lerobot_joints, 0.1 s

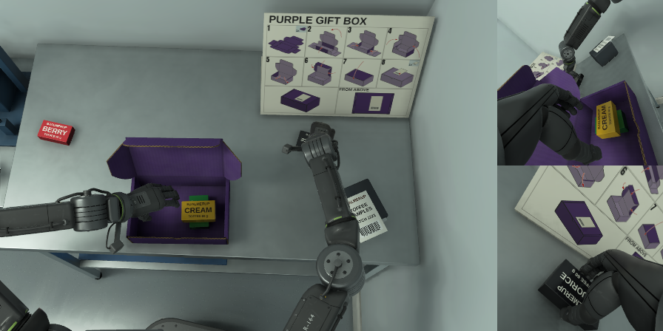R joints 93 25 -110 51 83 -45 35, 734 -221 871, 0 0 -100, 100 -3 0, 45, tips 14 9 105, 17 66 105, 3 66 105, -11 65 102, -23 65 92. L joints 134 58 -123 134 88 -35 30, 425 98 1013, 12 -14 -98, -63 75 -18, 59, tips 13 -4 105, 18 -75 106, 3 -75 105, -10 -75 102, -23 -77 91. Torso joints 638. Base. Camera 166 -161 2160, 34 7 -94, 22 -98 1
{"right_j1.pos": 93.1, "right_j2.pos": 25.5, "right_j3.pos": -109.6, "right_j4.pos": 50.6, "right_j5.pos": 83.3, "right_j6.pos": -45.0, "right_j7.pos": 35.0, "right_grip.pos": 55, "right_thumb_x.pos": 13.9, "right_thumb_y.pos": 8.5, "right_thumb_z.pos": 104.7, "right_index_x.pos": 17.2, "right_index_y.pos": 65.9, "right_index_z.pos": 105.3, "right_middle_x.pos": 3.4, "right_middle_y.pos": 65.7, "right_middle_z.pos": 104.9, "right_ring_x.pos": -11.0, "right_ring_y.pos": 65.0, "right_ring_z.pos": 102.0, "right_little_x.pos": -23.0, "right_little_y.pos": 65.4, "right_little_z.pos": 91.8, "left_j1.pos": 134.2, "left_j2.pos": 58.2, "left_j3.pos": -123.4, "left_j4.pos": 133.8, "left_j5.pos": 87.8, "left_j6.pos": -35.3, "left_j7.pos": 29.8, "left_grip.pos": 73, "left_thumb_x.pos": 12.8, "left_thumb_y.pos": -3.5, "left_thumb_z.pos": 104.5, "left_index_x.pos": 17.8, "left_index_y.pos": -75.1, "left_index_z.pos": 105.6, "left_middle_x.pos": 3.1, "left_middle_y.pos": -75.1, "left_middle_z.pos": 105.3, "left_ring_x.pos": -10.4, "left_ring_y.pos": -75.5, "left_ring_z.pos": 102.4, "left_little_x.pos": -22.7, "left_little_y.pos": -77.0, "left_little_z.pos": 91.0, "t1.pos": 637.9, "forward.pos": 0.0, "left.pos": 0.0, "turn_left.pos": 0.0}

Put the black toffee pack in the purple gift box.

{"right_j1.pos": 99.4, "right_j2.pos": 27.5, "right_j3.pos": -111.0, "right_j4.pos": 56.0, "right_j5.pos": 85.0, "right_j6.pos": -49.0, "right_j7.pos": 36.6, "right_grip.pos": 37, "right_thumb_x.pos": 13.8, "right_thumb_y.pos": 31.5, "right_thumb_z.pos": 100.7, "right_index_x.pos": 16.9, "right_index_y.pos": 53.5, "right_index_z.pos": 103.2, "right_middle_x.pos": 3.9, "right_middle_y.pos": 59.7, "right_middle_z.pos": 103.3, "right_ring_x.pos": -10.5, "right_ring_y.pos": 62.0, "right_ring_z.pos": 102.2, "right_little_x.pos": -22.9, "right_little_y.pos": 65.5, "right_little_z.pos": 91.8, "left_j1.pos": 134.3, "left_j2.pos": 58.2, "left_j3.pos": -123.4, "left_j4.pos": 133.9, "left_j5.pos": 88.0, "left_j6.pos": -35.4, "left_j7.pos": 29.8, "left_grip.pos": 74, "left_thumb_x.pos": 12.2, "left_thumb_y.pos": -3.7, "left_thumb_z.pos": 104.5, "left_index_x.pos": 17.8, "left_index_y.pos": -74.5, "left_index_z.pos": 105.4, "left_middle_x.pos": 3.2, "left_middle_y.pos": -75.2, "left_middle_z.pos": 105.3, "left_ring_x.pos": -10.4, "left_ring_y.pos": -75.6, "left_ring_z.pos": 102.4, "left_little_x.pos": -22.5, "left_little_y.pos": -76.8, "left_little_z.pos": 90.8, "t1.pos": 637.3, "forward.pos": -0.1, "left.pos": 0.0, "turn_left.pos": 0.0}
